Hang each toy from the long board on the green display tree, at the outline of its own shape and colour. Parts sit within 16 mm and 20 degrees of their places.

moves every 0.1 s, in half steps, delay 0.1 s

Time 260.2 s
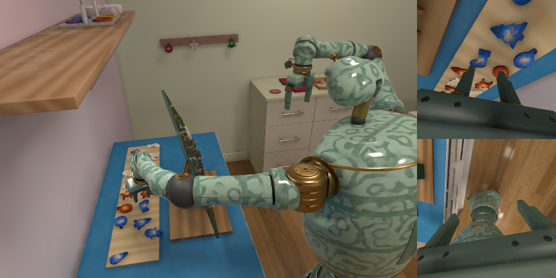C529 R581618520499600499581501559110e651578538 L422694479481594528416499446042e475627407

L499524515
L501508506
hold
hold
L500524502502500502500
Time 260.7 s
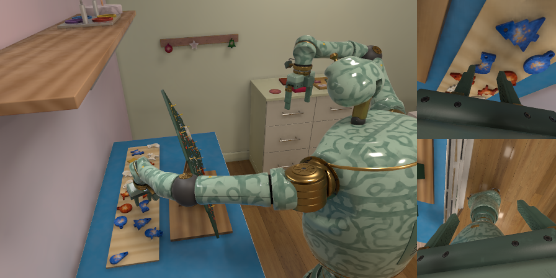C529 R581618520499600499581502559110e651578538 L421700483483594529414500449042e477632413

L500546502
L502546500
L502532500
L502518500
L500508500500500500460
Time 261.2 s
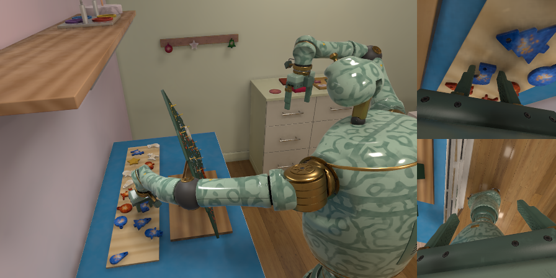C529 R581618520499600499581502559110e651578538 L422709483482594530414500449042e478637415

L500502500500500500460
L500500500500500500465
hold
hold
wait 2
L502486500
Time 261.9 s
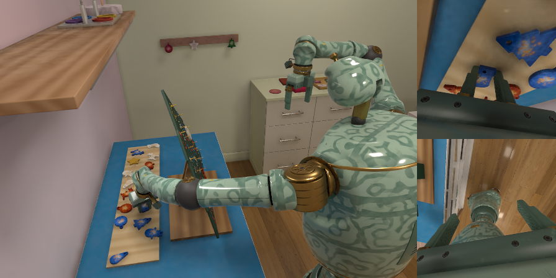C529 R581618520499600499581502559110e651578538 L421710483482594530414500449030e479638416

L502466498500502502500
L503436493495510507500e486456472
L503414487488520513500
L507410478483526514500
L510414473481526515500
